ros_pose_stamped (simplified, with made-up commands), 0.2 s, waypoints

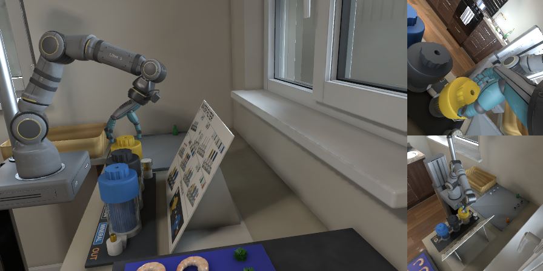R 363 -110 187, 0 2 -100, -99 -12 0, 67, tips 13 -1 104, 18 79 106, 3 79 106. Base. Camera 484 -1009 449, 12 95 -29, 99 -14 -5
pose: {position: {x: 0.3628, y: -0.1101, z: 0.1866}, orientation: {x: -0.747, y: 0.664, z: 0.008, w: 0.006}}
gripper: {position: 0.0671}
thumb: {thumb_x: 0.0127, thumb_y: -0.0006, thumb_z: 0.1045}
index: {index_x: 0.0181, index_y: 0.0790, index_z: 0.1056}
middle: {middle_x: 0.0030, middle_y: 0.0792, middle_z: 0.1057}
base: {forward: 0.0000, left: 0.0000, turn_left: 0.000}

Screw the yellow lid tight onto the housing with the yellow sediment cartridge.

pose: {position: {x: 0.3634, y: -0.1091, z: 0.1873}, orientation: {x: -0.909, y: 0.416, z: 0.009, w: 0.004}}
gripper: {position: 0.0670}
thumb: {thumb_x: 0.0128, thumb_y: -0.0005, thumb_z: 0.1045}
index: {index_x: 0.0181, index_y: 0.0788, index_z: 0.1056}
middle: {middle_x: 0.0029, middle_y: 0.0790, middle_z: 0.1057}
